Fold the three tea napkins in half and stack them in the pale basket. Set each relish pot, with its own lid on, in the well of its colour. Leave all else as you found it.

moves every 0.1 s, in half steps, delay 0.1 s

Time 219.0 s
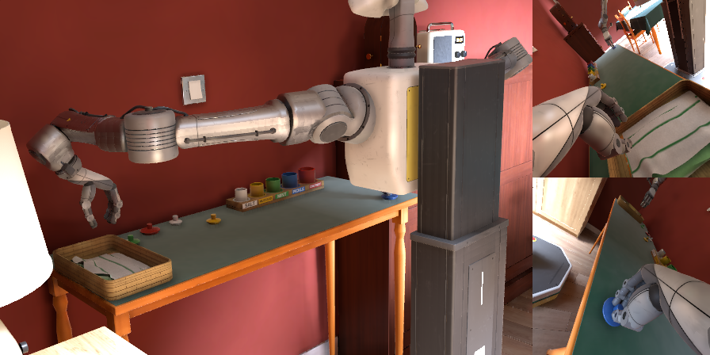C514 R596643753496600508407499463006t516537634i526559635m507561635r489544564e686539741 L392619626500600500425500434031t515473634i525425635m506425635r489424632e439556562

R487466504t501519493r500501497
R476460508t501519493r500501498
R462460512t501519494
R446462518t501519493m499491495r500502499
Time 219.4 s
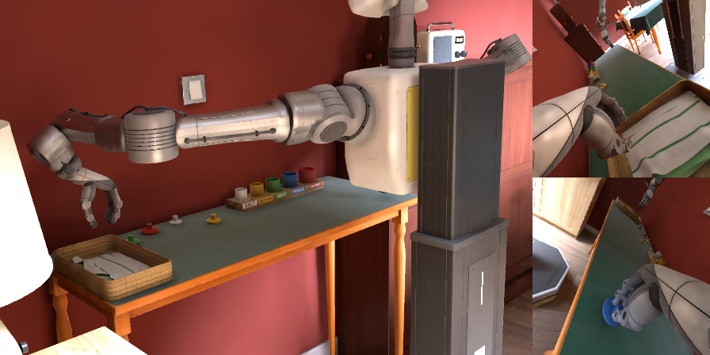C514 R591636754496600508407500463006t516538634i526559635m507561635r489545561e685537741 L392619625500600500425500434031t515473634i525425635m506425635r489424632e439555562

R433466522t501519493
R424470527t501519493
R418474528t501518494
R416476529t501518494
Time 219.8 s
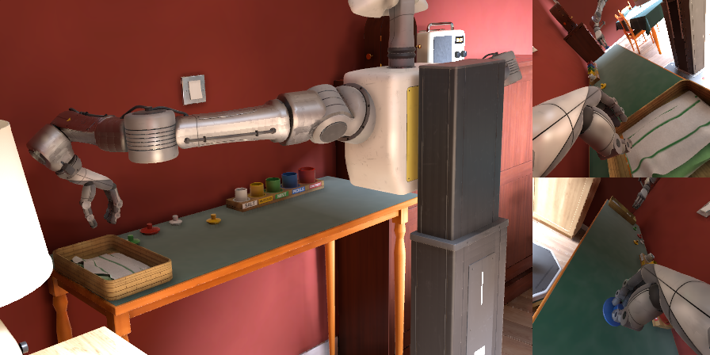C514 R576629759497600508407500463006t517538634i526559635m506561635r489547560e682548746 L392619626500600500425500434031t515473634i525425635m506425635r489424632e439556562

R415478527t501518494
R418482526t501518493
R420484525t501518493e426548541
R420484525t501518493
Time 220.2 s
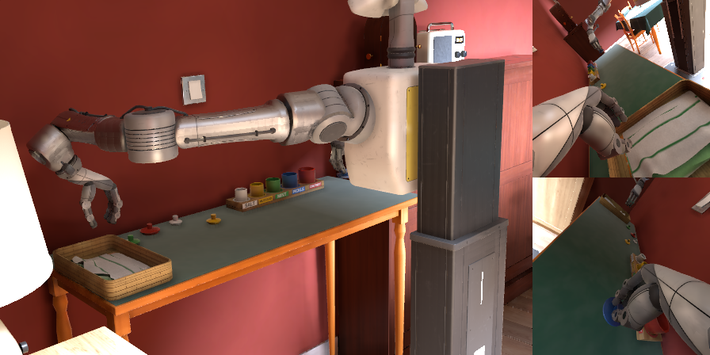C514 R558626765497600507407500463006t517538634i526559635m506561635r489547560e669564755 L392619626500600500425500434031t515473634i525425635m506425635r489424632e439555562

R423484524t501518494
R423486524t500518494
R423488524t500518494
R422488526t500518493i498492497
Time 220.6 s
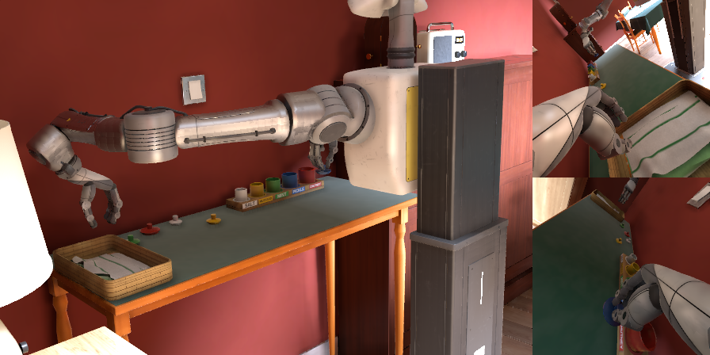C514 R541623770497600508407500463006t516538634i526559635m506561635r489547560e653572762 L392619625500600500425500434031t515473634i525425635m506425635r489424632e439555561

R424492527t500518493
R425496529t500518493
R432500528t500518494
R444504528t500518494
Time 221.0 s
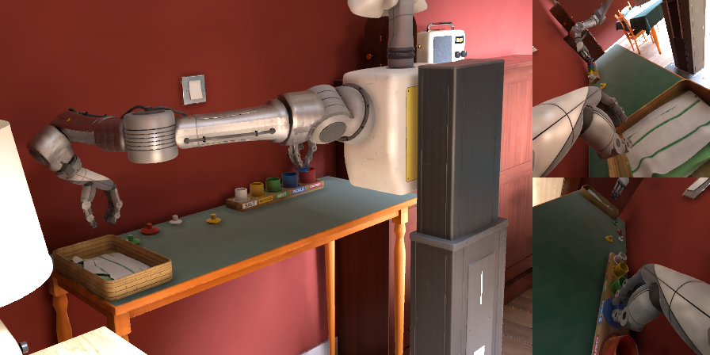C514 R524622776497600507407500463006t517538634i526559635m506561635r489547560e636577767 L391619625500600500425500434031t515473634i525425635m506425635r489424632e439555561

R457506523t500518494
R470506516t500518494
R484504510t500518494
R496500504t500518493m500490495
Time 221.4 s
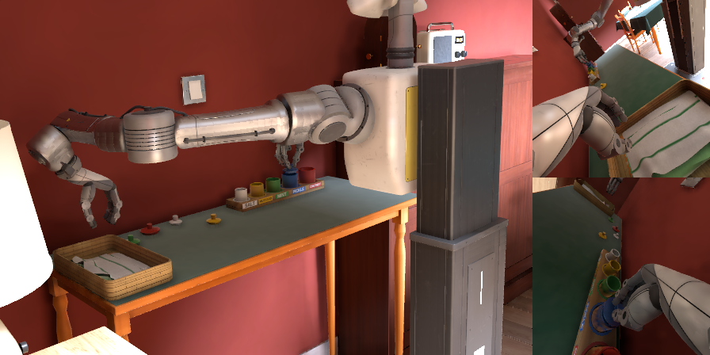C514 R515624781497600508407500463006t517538634i526559635m506561635r489547560e624579768 L391619625500600500425500434031t515473634i525425635m506425635r489424632e439555561

Rt500518493
R503498499t500518493
Rt500518493
Rt499518494
R504502502t499518494
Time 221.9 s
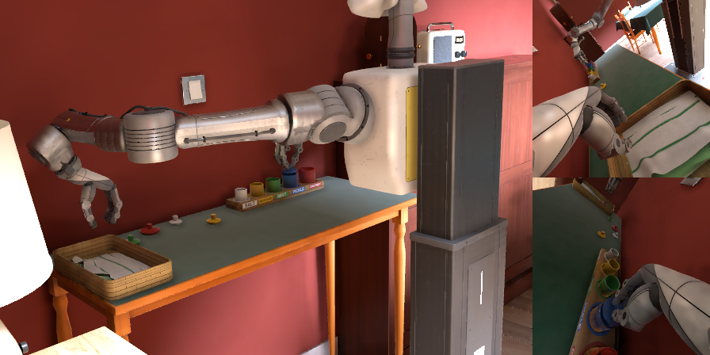C514 R514624781496600508407500463006t517538634i526559635m507561635r489547560e623579768 L391619625500600500425500434031t515473634i525425635m506425635r489424632e439555561

R505504503t499518494
R504504500t499518493
R504504500t499518493
R503504499t499518493
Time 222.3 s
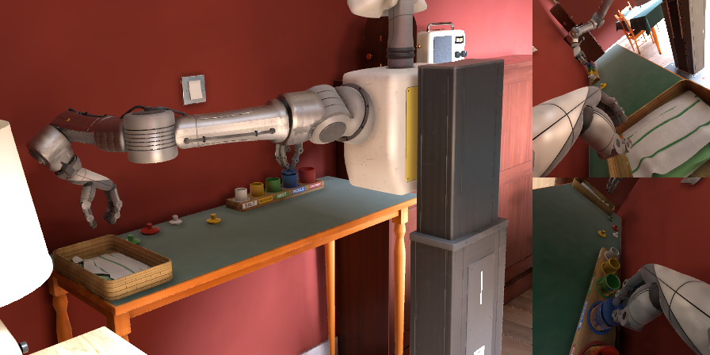C514 R514625781496600508407500463006t516538634i526559635m507561635r489547560e623579767 L391619625500600500425500434031t515473634i525425635m506425635r489424632e439555561

R503504499t499518493
R503504499t499518494
R503504499t499518494
R503504499t499518494
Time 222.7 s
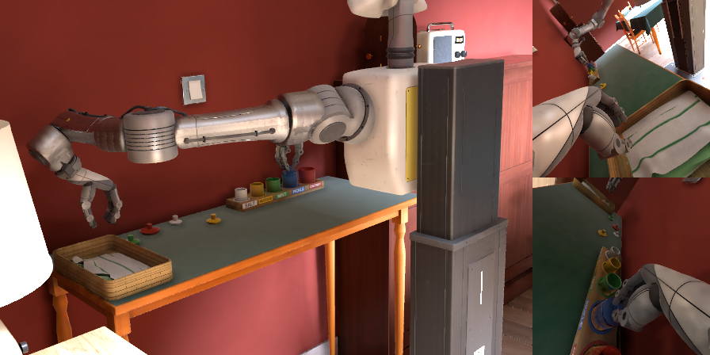C514 R514626781496600508407500463006t517538634i526559635m507561635r489547560e623580767 L391619625500600500425500434031t515473634i525425635m506425635r489424632e439555561

R504506500t499518493
R504506500t499518493
R503504499t499518493
R503504499t499518494
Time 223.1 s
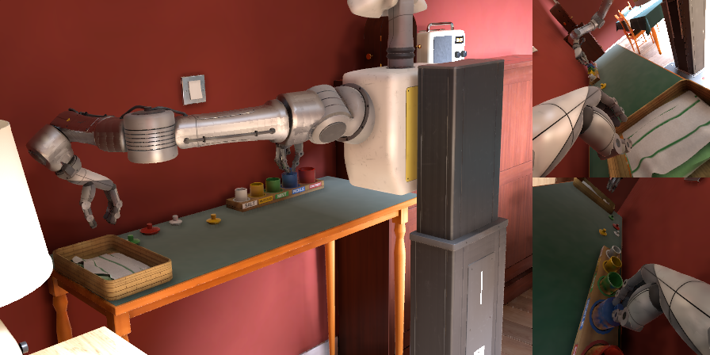C514 R514627781496600508407500463006t516538634i526559635m507561635r489547560e624581767 L391619625500600500425500434031t515473634i525425635m506425635r489424632e439555561

R503506499t499518494
R503498499t499519494
Rt499519494i498493498
Rt499519493
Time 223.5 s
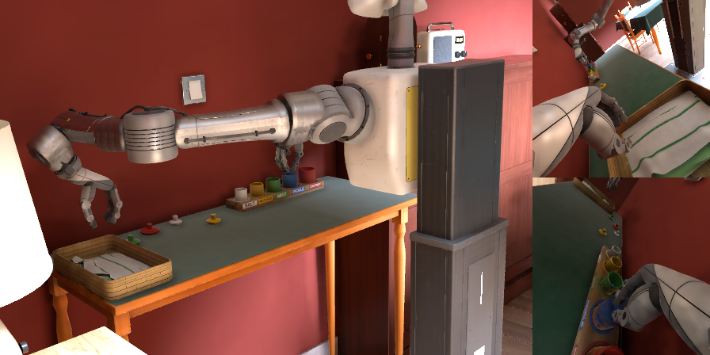C514 R514628781496600508407499463006t516537634i526559635m507561634r489547560e623581767 L392619625500600500425500434031t515473634i525425635m506425635r489424632e439555561

Rt499519493
Rt499519493
Rt499518493
R504500502t499518493
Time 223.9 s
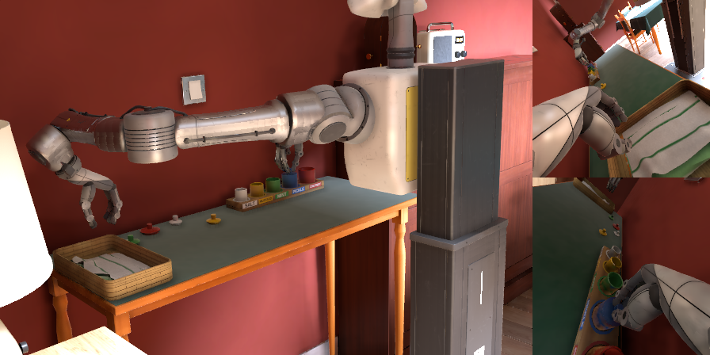C514 R514627781496600508407500463006t516538634i526559635m507561635r489547560e623581767 L391619625500600500425500434031t515473634i525425635m506425635r489424632e439555561

R504504502t499518493
R503510499t499518493
R503516499t499519493
R504520500t499519493
R504526502t499519494
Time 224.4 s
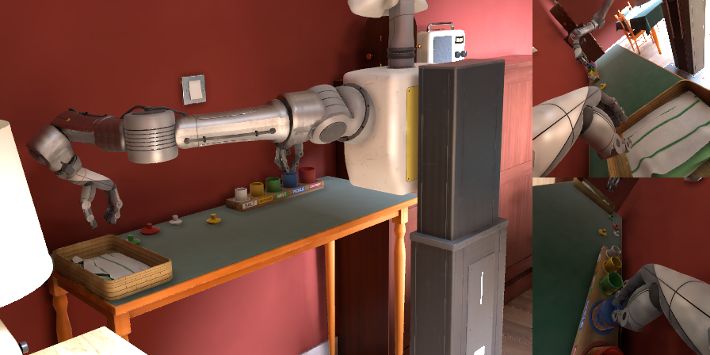C514 R514628781495600508407499463006t516537634i525558635m507560634r489547560e623581767 L392618625500600500425500434031t515473634i525425635m506425635r489424632e439555561

R504532502t502520493i498492496m499492496
R506534501t502520493i498492497
R506536501t502521493
R505538503t502520493m500493497
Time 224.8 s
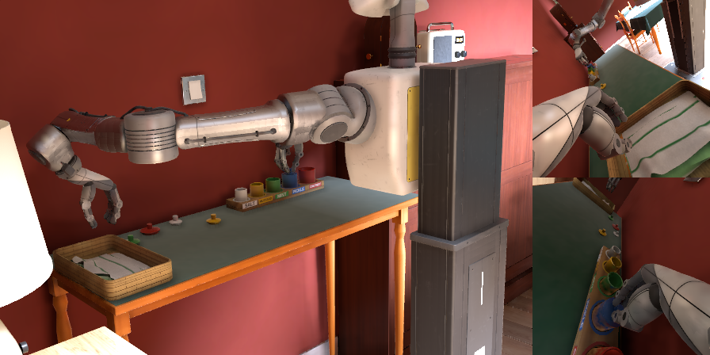C514 R514628781495600508407498463006t516536634i525558635m506560634r489547560e623582767 L392618625500600500425500434031t515473634i525425635m506425635r489424632e439556562

Rt502520493
Rt502520493
Rt502520493
Rt502521493
Rt502521493
Rt502521493
Rt502521493
Rt502521493
Rt502521493
Rt502521493
R506536501t502521493
Rt502521493
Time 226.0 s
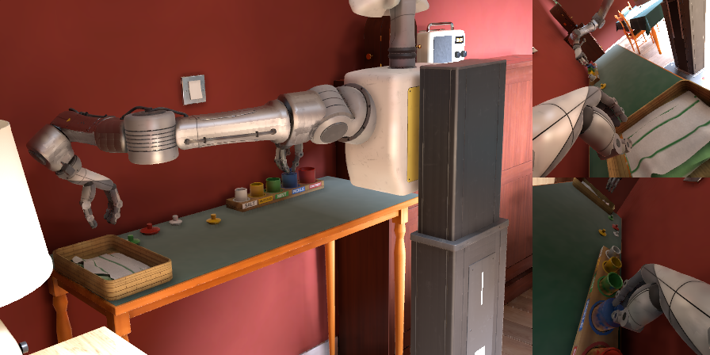C514 R514628781495600508407498463006t516536634i525558635m506559634r489547560e623582767 L392619625500600500425500434031t515473634i525425635m506425635r489424632e439556562

R505532503t502521493
Rt502521493
R506530501t502521493
R506528501t502521493
Rt502520493
Rt502520493
Rt502521493
Rt502521493
Rt502521493
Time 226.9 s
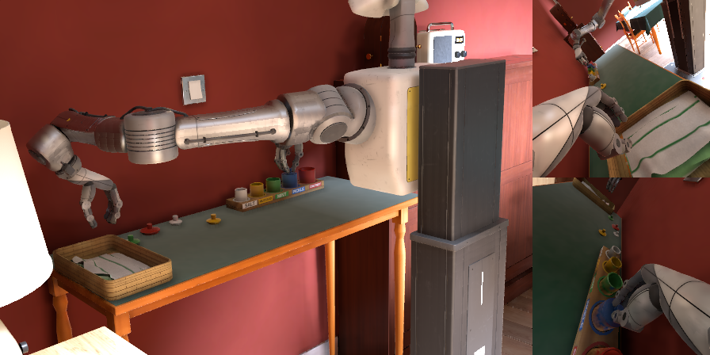C514 R514628781495600508407498463006t516536634i525558635m506559634r489547560e623582767 L392618625500600500425500434031t515473634i525425635m506425635r489424632e439556562

R506524501t502520493
R506518501t502520493
R506512501t502520493
R506508501t502520494
R504504500t502520493
R504500500t502520493m500492496
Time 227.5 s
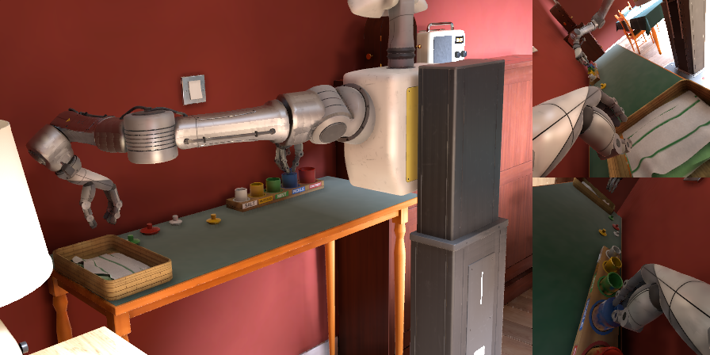C514 R514628781496600508407499463006t516537634i525558635m506560635r489547560e623581767 L391619625500600500425500434031t515473634i525425635m506425635r489424632e439556562

R504498500t502519493i498491496
Rt502519494
R503496499t502519494
Rt502519494
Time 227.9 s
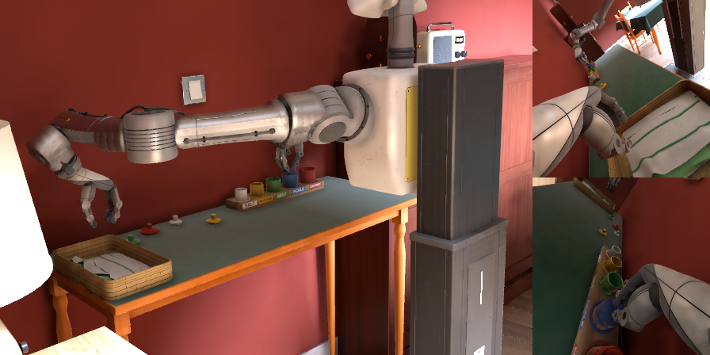C514 R514628781496600508407500463006t516537634i525559635m507561635r489547560e623581767 L391619626500600500425500434031t515473634i525425635m506425635r489424632e439555561

Rt502519493
Rt502519493
Rt502519493
Rt502518493m499490495
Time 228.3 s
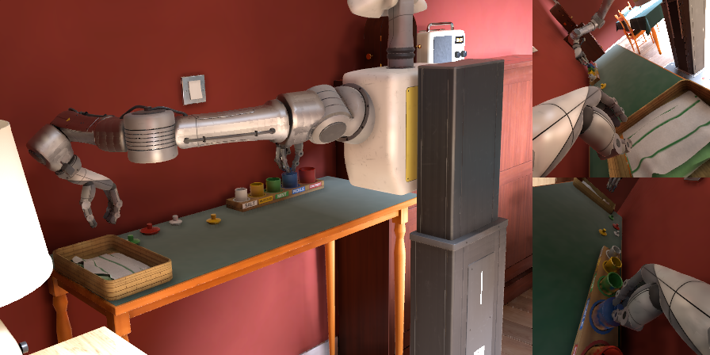C514 R514627781496600508407500463006t516538634i525559635m507561635r489547560e623581767 L391618625500600500425500434031t515473634i525425635m506425635r489424632e439555561

Rt502518493i498490496
R503498499t502518493
R503496499t502518493
R503494499t502518494
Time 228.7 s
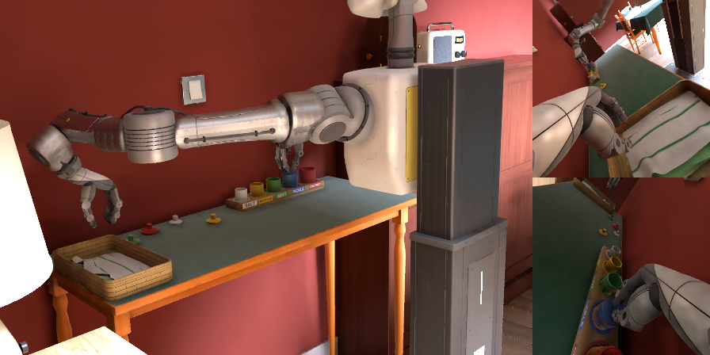C514 R514627781496600508407500463006t516538634i526559635m506561635r489547560e623581767 L391619625500600500425500434031t515473634i525425635m506425635r489424632e439555561

Rt502518494
R503496499t502518494
Rt502518494
Rt502518494
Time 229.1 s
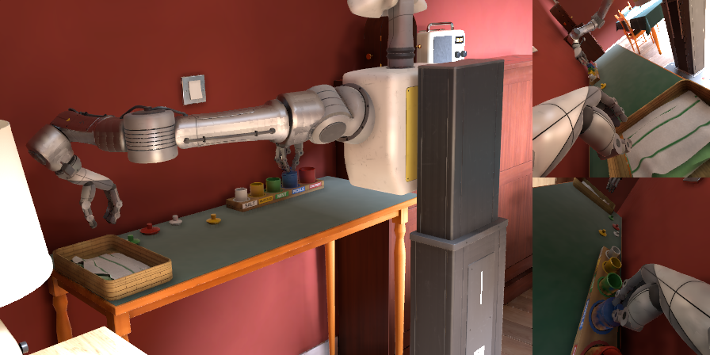C514 R514626781496600508407500463006t516538634i526559635m506561635r489547560e623581767 L391619625500600500425500434031t515473634i525425635m506425635r489424632e439555561

Rt502518493
Rt502518493
R502500501t502518493
R502504501t502518494
R503506499t502518494
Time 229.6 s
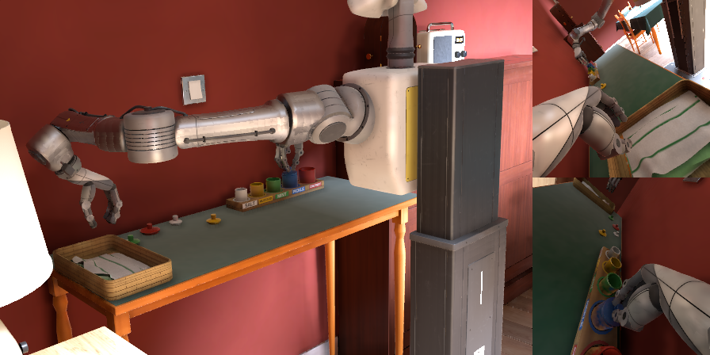C514 R514626781496600508407500463006t516538634i526559635m506561635r489547560e623581767 L391619625500600500425500434031t515473634i525425635m506425635r489424632e439555561

R503506499t502518494
R503504499t502518494
R503504499t502518494
Rt502519494
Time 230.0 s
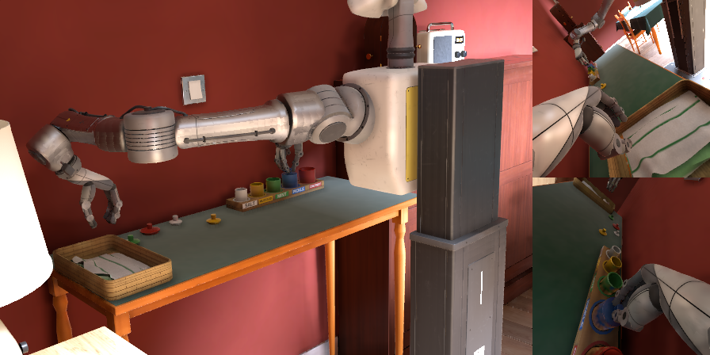C514 R514628781496600508407499463006t516537634i526558635m506560635r489547560e623581767 L391619625500600500425500434031t515473634i525425635m506425635r489424632e439555561

R503498499t502519494m500491496
Rt502519494
Rt502519493
Rt502519493
Rt502519493
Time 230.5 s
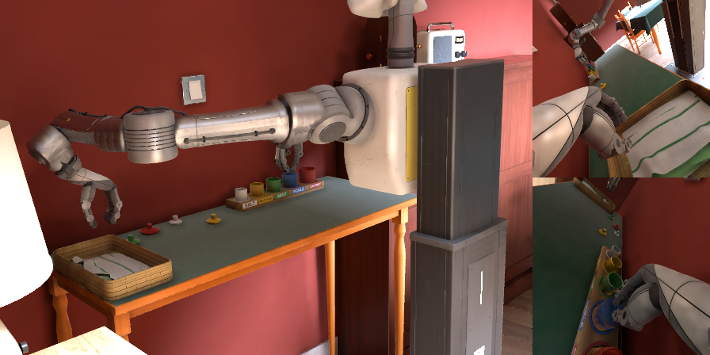C514 R514628781496600508407500463006t516537634i526558635m507561635r489547560e623581767 L391619625500600500425500434031t515473634i525425635m506425635r489424632e439555561

Rt502519493
R504500502t501513496i498493498m499493497
Rt500504499i499498499m500498499
Rt500499500i500501500m500501500
hold
Rt500499500i500501500m500501500
Rm500501500
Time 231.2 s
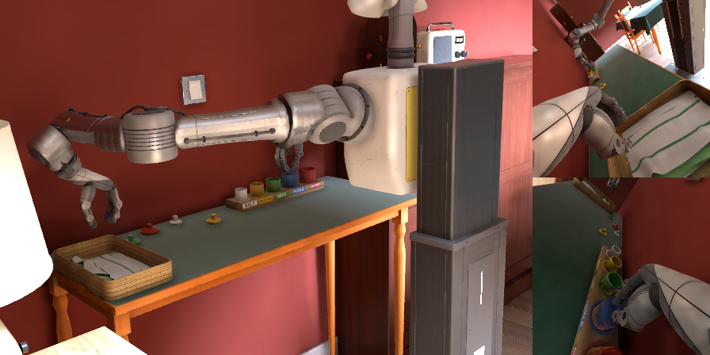C514 R514628781496600508407500463010t516535634i526560635m507563635r489547560e623581767 L391619625500600500425500434031t515473634i525425635m506425635r489424632e439555561

Rt500497500i500503500m500503500
Rt499493500i500511500m500508500r500498504
Rt499492500i501515500m500511500r500499505
R503498499t499495500i500512500m500507500r500499506
Rt500499500i500504500r500499506
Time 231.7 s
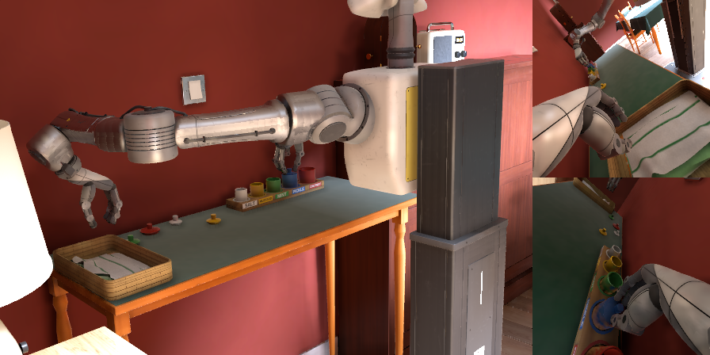C514 R514628781496600508407500463027t515528634i526572635m507572635r489546564e623581767 L391619625500600500425500434031t515473634i525425635m506425635r489424632e439555561

Ri499499500r500499505
Rr500498504
hold
hold
hold
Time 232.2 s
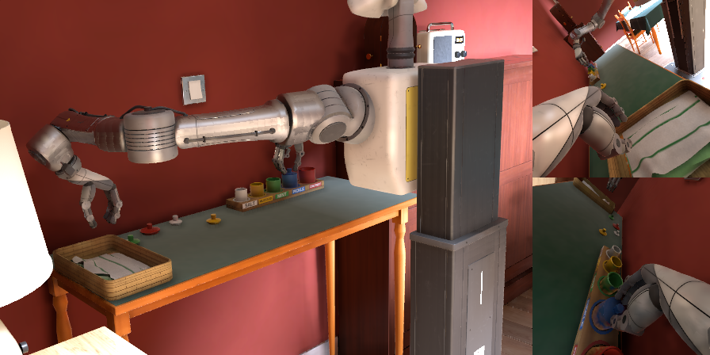C514 R514628781496600508407500463028t515528634i525573635m507573635r489543571e623581767 L391619625500600500425500434031t515473634i525425635m506425635r489424632e439555561

Lt499505501i500493502m500497501r500502499
Lt497517502i501481503m500487502r499516491
Lt495528501i500474502m500474502r500531470
Lt496527499i500475499m500468500r500528454
Lt497521497i500481497m500475498r502514453
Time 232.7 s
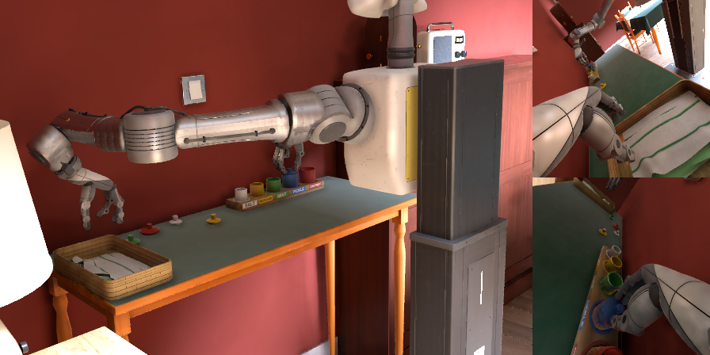C514 R514628781496600508407500463028t515528634i525573635m507573635r489543571e623581767 L391619625500600500425500434075t511495636i526402638m506406638r488450611e439555561

Lr501503475
Lr501501491
Lr500499495
Lt500498501i500501501m500502500
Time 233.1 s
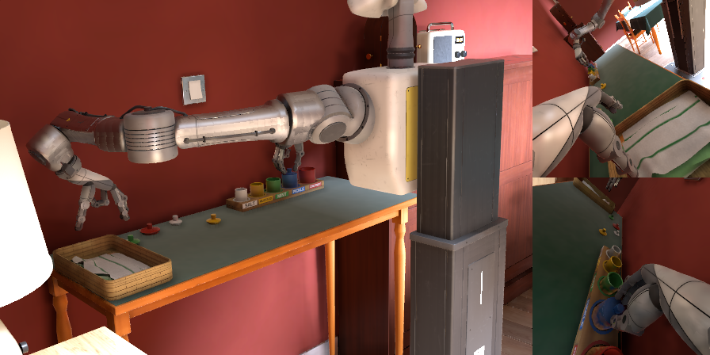C514 R514628781496600508407500463028t515528634i525573635m507573635r489543571e623581767 L391619625500600500425500434104t509510633i526388635m507387635r490458575e439555561

R503494499 L504496504t500495501r500499497
R503490499 L506498510t500488502i500504501m500505500r500500497
R503486499 L508498515t500498500i500502500m500502500r500501500
R501484498 L507498521t500498500i500505500m500505500r500500501
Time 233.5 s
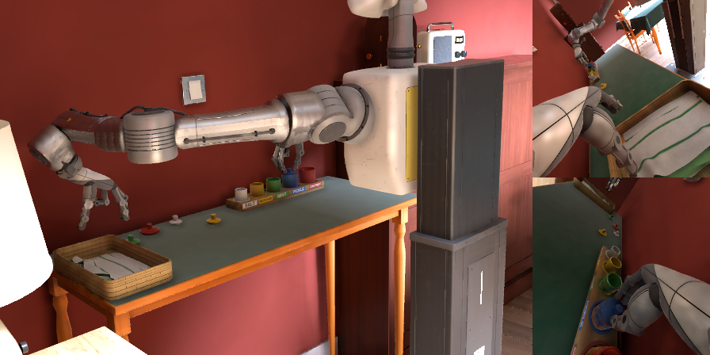C514 R514626781496600508407500463028t515528634i525573635m507573635r489543571e623581767 L392619627500600500425500434096t510503635i526391636m506391635r489457570e439555562

R501482498 L508498529t500498499m500505500
R503480499 L510500534t501495500i500505500m500506500
R505478498 L511500539i500507500m500507500
R510476494 L513502545502498501500t501496499i500509500m500509500
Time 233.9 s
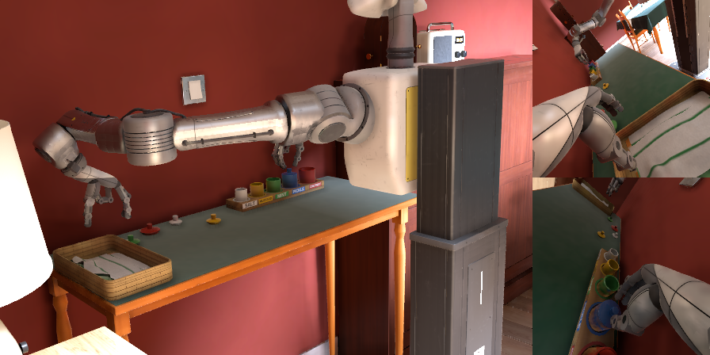C514 R514623781496600508407500463028t515528634i525573635m507573635r489543571e623579768 L393619633500600500425500434086t510499635i526397636m506397635r489457572e438557564

R519476489 L515504550502494501500t501493500i500510500m500511500
R530478486 L515506555501492503500t502491500i500510500m500511500
R539480481 L516508557503490504500t502491500i500510500m500506500
R544480480 L516508557504490504500t501491500i500504500m500505500
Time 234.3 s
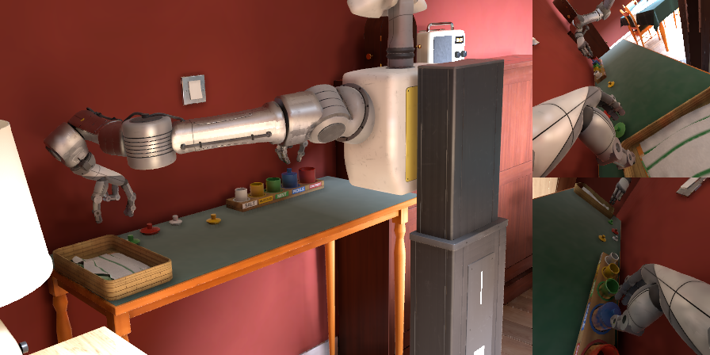C514 R518618779496600508407500463028t515528634i525573635m507573635r489543571e627577768 L395621645499600501428500431065t512491634i526410636m506410635r489457572e437560569

R552484477498502499500 L514510552504488504500t501491500i500505500m500505500
R562486475496506498500 L514512547504488504500t501492500i500505500m500505500e495510518
R578488474492514498500 L514516543504488504500t500497500i500505500m500505500e498510513
R592490473490518497500 L515518541504488504500t501497500i500506500m500505500e498512513
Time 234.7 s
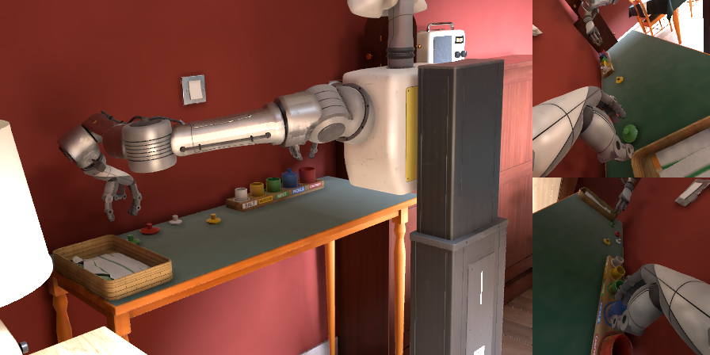C514 R530615774497600507406500466028t515528634i525573635m507573635r489543571e638574767 L397624656496600503434499425048t513481634i526417636m506415636r489457572e436562572

R600492470490518497500 L511522535504488504500t501496500i500506500m501505500
R600494470491516495500 L510522530504490504500i500505500m501505500
R592496473493512496500 L507524521t501496500m500505500
R582498474 L504524515502498501500t500493499i500504499m500504499r500500499
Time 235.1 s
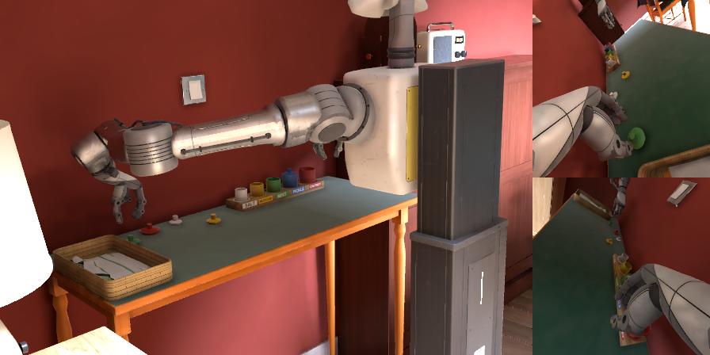C514 R551613768500600501402500478028t515528634i525573635m507573635r489543571e659566761 L399629663493600505440500420038t514477634i526423636m507422635r489457572e436564573

R575500475 L501526512t501483496i499509498m499508497r500500497
R571500475498500499500 L501524507t500499500i500501500m500501500r500500499
R560498479 L503522504t499501500i500500501m500501500
R547498483 L504518502t499508502i501496501m500497502r500500502
